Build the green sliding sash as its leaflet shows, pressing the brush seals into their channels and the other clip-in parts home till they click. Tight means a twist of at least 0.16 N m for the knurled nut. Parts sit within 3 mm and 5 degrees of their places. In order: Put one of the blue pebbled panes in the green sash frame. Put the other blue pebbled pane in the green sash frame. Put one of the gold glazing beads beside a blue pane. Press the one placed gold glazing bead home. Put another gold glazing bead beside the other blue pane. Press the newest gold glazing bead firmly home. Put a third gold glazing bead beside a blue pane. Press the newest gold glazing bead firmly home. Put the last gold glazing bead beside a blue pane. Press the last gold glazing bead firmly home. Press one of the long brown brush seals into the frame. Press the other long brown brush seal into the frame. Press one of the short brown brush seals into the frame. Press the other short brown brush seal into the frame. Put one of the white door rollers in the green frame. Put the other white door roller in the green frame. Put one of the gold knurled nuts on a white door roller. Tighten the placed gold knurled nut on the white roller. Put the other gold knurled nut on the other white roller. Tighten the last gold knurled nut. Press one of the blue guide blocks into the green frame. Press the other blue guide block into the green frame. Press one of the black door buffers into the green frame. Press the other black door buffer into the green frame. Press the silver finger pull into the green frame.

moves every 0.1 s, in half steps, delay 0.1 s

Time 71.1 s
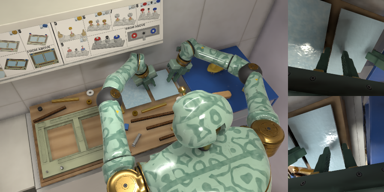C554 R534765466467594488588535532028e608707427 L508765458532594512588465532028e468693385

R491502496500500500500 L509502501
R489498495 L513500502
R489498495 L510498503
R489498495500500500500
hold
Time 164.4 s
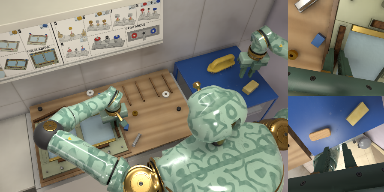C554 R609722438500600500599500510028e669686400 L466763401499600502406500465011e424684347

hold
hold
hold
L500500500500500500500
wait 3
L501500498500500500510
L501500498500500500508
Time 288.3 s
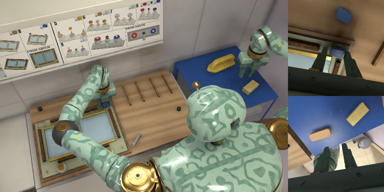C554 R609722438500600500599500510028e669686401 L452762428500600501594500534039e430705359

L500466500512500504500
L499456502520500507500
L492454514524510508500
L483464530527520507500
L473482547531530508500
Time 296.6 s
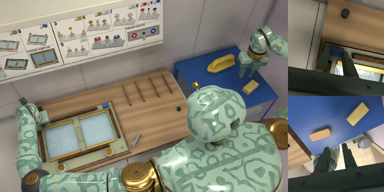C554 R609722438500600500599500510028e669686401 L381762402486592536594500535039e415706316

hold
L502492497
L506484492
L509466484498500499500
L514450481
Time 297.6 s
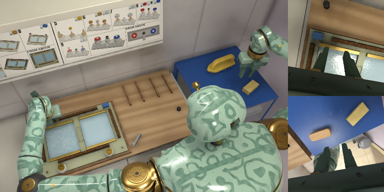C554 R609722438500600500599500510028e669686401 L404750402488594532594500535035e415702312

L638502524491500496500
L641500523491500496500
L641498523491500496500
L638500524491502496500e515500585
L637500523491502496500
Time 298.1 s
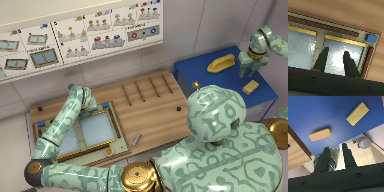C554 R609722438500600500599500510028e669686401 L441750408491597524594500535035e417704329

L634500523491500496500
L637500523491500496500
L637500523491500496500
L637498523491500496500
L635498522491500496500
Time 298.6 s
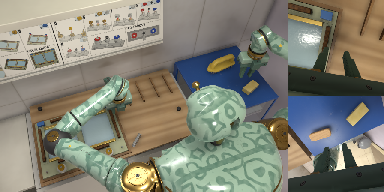C554 R609722438500600500599500510028e669686401 L477750415494599516594500535035e428705357

L635498522491500496500
L636500524491500496500
L637500523492502497500
L637498523492502497500
L635498522494500495500
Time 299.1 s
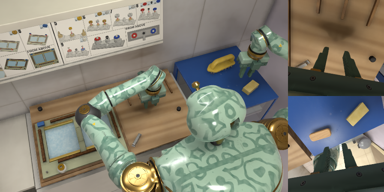C554 R609722438500600500599500510028e669686401 L513750421497600507594501535035e454704380

L634502523492500494500
L628508521492500494500e618512541
L594524517495500496500e590524523
L553544509
L519544504
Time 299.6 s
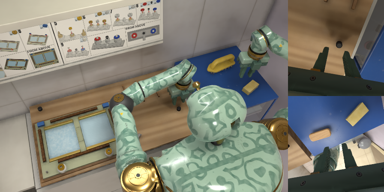C554 R610722438500600500599500510028e669686401 L540756426499600501594501535035e479708389

L503534502
L499518502
hold
L498500499
hold
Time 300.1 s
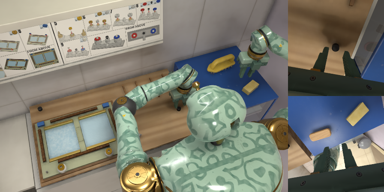C554 R609722438500600500599500510028e669686401 L541760427500600501594500535035e479711389

hold
hold
L500498500498500499494
hold
L501500498500500500500
L500500497
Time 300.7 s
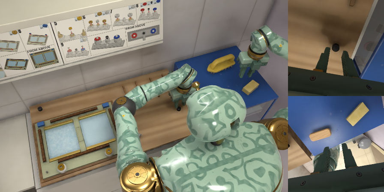C554 R609722438500600500599500510028e669686401 L541760427500600501594499535029e479711389

L498502499
L498506499
L500516500
L500526500
L500528500
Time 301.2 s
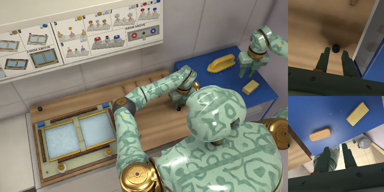C554 R609722438500600500599500510028e669686401 L541764427500600501594500535029e479713389

L500524500
L501516498
hold
hold
L498498499
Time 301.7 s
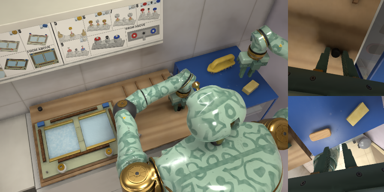C554 R609722438500600500599500510028e669686401 L541768427500600501594500535029e480716388

hold
L500498500500500500471
hold
hold
hold
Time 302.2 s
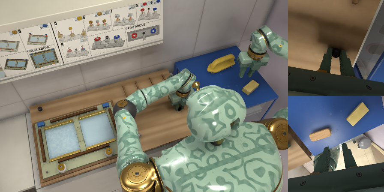C554 R609722438500600500599500510028e669686401 L541767427500600501594500535019e480716388

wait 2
L500490497
L500478497
L500462500
L498450499
L494444495
L483444485
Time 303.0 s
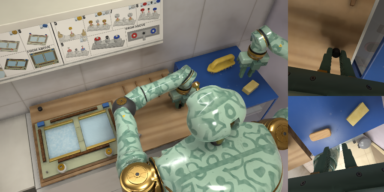C554 R609722438500600500599500510028e669686401 L541759427500600501594500535019e478709389

L456456465
L427470444
L408486429e398508463
L400494423
L397500420
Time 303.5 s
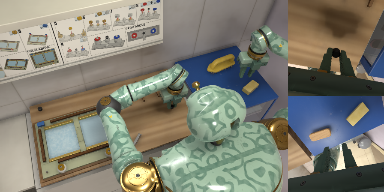C554 R609722438500600500599500510028e669686401 L525750414501600502594499535019e457708382

L397500420
L398502419
L397502418
L396500419
L397500420
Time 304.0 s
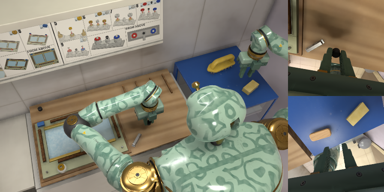C554 R609722438500600500599500510028e669686401 L498751393500600502594499535019e431708359

L399504422
L405510426
L431526445
L461542469
L484540488
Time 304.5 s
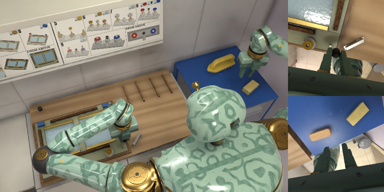C554 R609722438500600500599500510028e669686401 L476754376500600501594499535019e418707332

L496528495
L500514497
hold
L500500500
hold
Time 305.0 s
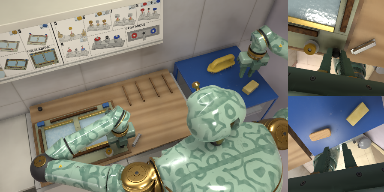C554 R609722438500600500599500510028e669686401 L474760375500600501594500535019e418709330

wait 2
L500502500
L500506500
L500508500
L501508498
L501508498
L501506498
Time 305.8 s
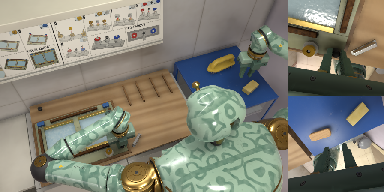C554 R609722438500600500599500510028e669686401 L474761375500600501594500535019e418710330

hold
hold
hold
L498502499
L498506499
L500514500
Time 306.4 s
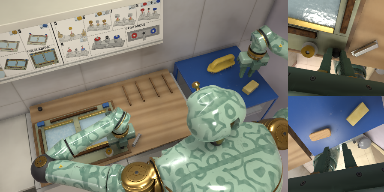C554 R609722438500600500599500510028e669686401 L474763375500600501594500535019e418710330

L500518500
L500522500
L500528500
L500530500
hold
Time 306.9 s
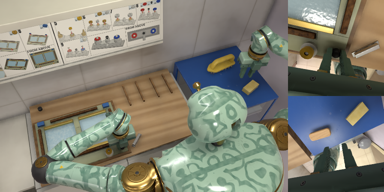C554 R610722437500600500599500510028e669686401 L474764375499600502594500535020e418711330

L500512500
L500496500
L500494500
hold
hold
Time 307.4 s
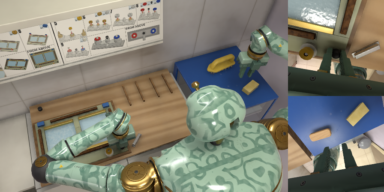C554 R609722438500600500599500510028e669686401 L474764375500600501594500535019e418711330

hold
L500500500
hold
hold
hold
L501500498500500500510
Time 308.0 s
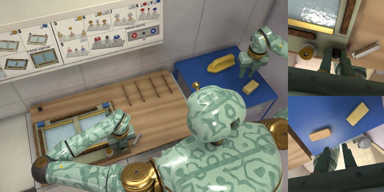C554 R609722438500600500599500510028e669686401 L474764375500600501594499535019e418711330

hold
L498498499
L498488499499500502500
L498476499
L500460500
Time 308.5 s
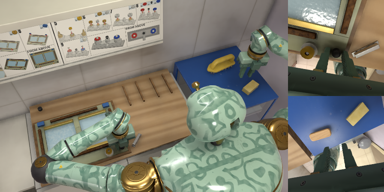C554 R609722438500600500599500510028e669686401 L474762375500600501594500535029e418710330

L496448502500504500500
L473448513496520499500
L444458526490540500500
L419474537486558502500
L405490542485568504500
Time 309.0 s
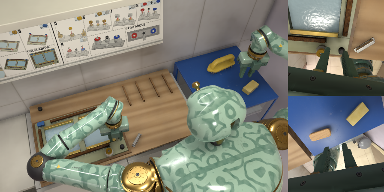C554 R609722438500600500599500510028e669686401 L464751380499600495600502509029e417702329

L401498544485574507500
L400500546487576508500
L397500546487576511500
L396500548488574513500
L397500546489574515500
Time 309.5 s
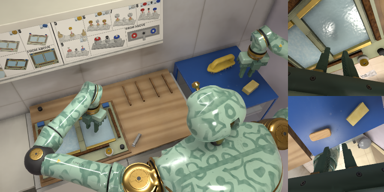C554 R609722438500600500599500510028e669686401 L437750392485598487583505445029e417695333

L399500548491574516500
L397500546494574518500
L397500546497576518500
L397500546499576519500
L396500548501574518500
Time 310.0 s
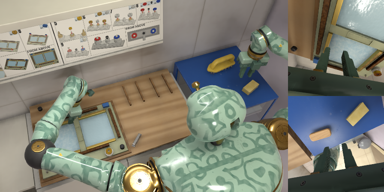C554 R609722438500600500599500510028e669686401 L410750404466594498530509405029e418692334

L398500549504574518500
L399500548504574518500
L401502552507570517500
L403508558509566514500
L425524559507546510500
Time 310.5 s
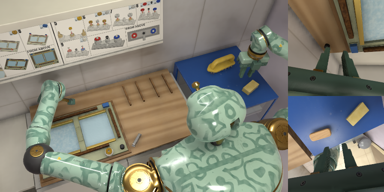C554 R609722438500600500599500510028e669686401 L384751417460588526466512407029e417695332

L452540552
L476542537
L485532521
L493518507
hold
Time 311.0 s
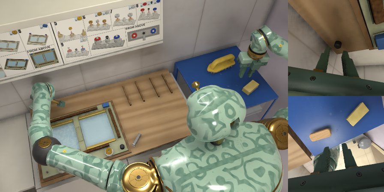C554 R609722438500600500599500510028e669686401 L376759425460587531458513410029e420700341

hold
L499504502494502498500
L496510502486502495500
L494522505480502493500
L492528504476500492500
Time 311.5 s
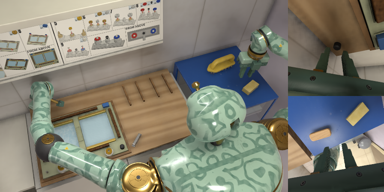C554 R609722438500600500599500510028e669686401 L375762426463590524457506410029e423701347

L494528505482500494500
L495520504
L496510499500500500500
hold
hold
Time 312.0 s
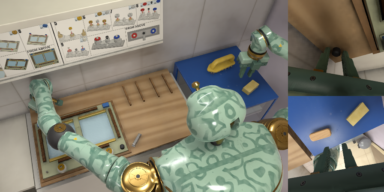C554 R609722438500600500599500510028e669686401 L374767426466593517457501410029e428704355

hold
L500498500500500500471
hold
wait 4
L504490498
L507478493502500501500
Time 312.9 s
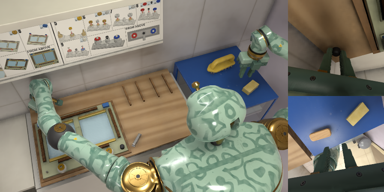C554 R609722438500600500599500510028e669686401 L374766427466593517457501410019e427703355

L509460487509500504500
L511450478518500506500
L514446468524496508500
L517448456526488509500
L523460435517466507500
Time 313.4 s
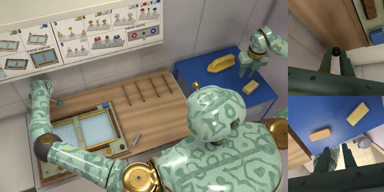C554 R609722438500600500599500510028e669686401 L377755421460587528459511409019e418697335

L529474412506444502500
L533488400498428496500
L534498396493422493500
L532502395491420491500
L532500395493420490500
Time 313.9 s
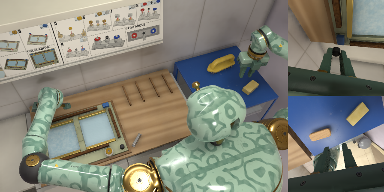C554 R609722438500600500599500510028e669686401 L385750398451587506513514402019e416694323

L533500393494418488500
L533502393494418488500
L533500393497418488500
L535500394499418487500
L535502394499420487500
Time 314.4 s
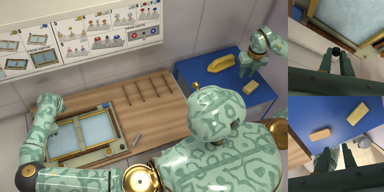C554 R609722438500600500599500510028e669686401 L393751370469591473576507436019e415694312

L534508399499424487500
L525524414501440491500
L514538436502462494500
L507538460501480496500
L502526480
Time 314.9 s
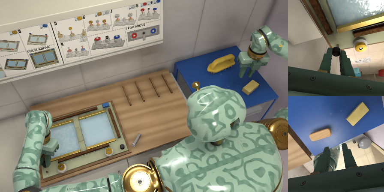C554 R609722438500600500599500510028e669686401 L400757349493593465598501482019e416698297

L500514493
L500504497
hold
hold
L498502499499500502500
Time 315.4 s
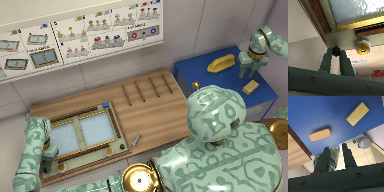C554 R609722438500600500599500510028e669686401 L399759347494593465599500483019e417699297

L498504499
L498506499
L500506500
L500506500
L500506500
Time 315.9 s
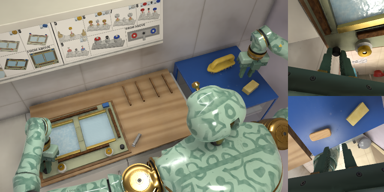C554 R609722438500600500599500510028e669686401 L399761347493593464599501483019e416699297

hold
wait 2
L498500499
L498504499
L498512499
L498518499
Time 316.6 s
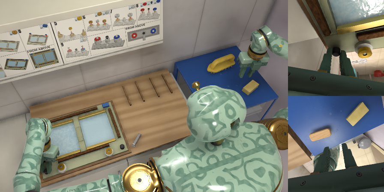C554 R609722438500600500599500510028e669686401 L399762347493593464599501483019e416699297

L498520499
L498526499
L498528499
L497526498
L497512498
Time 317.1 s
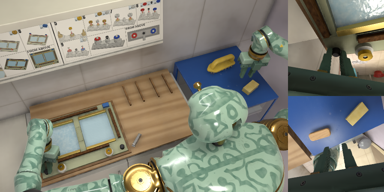C554 R610722438500600500599500510028e669686401 L399764347492593463599502484019e416699299

L497498498
L498494499
hold
L501494498
hold
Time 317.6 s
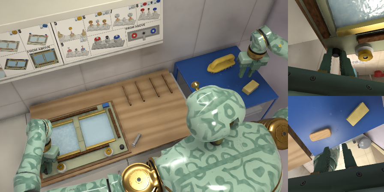C554 R609722438500600500599500510028e669686401 L399764348493593464599501483019e416699297

hold
L501498498
hold
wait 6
L501498498500500500510
L501498498500500500506
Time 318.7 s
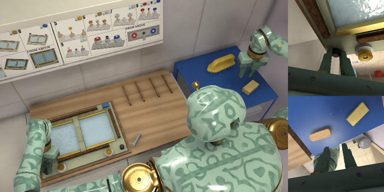C554 R609722438500600500599500510028e669686401 L399764347493593464599501483021e416699297

hold
L500492503
L501482506
L503468512
L509454519
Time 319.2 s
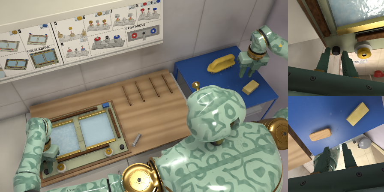C554 R609722438500600500599500510028e669686401 L399760349493593464599501483025e416699298

L529450528503502500500
L559458535506506499500
L587472541510508497500
L607488540512510497500
L618498541514510495500
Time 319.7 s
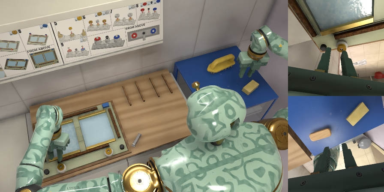C554 R609722438500600500599500510028e669686401 L416751358492595471597502478025e416697302

L623500542514510495500
L623500542514510495500
L624502540515512493500e498494558
L623502542515512493500
L624500543515510493500
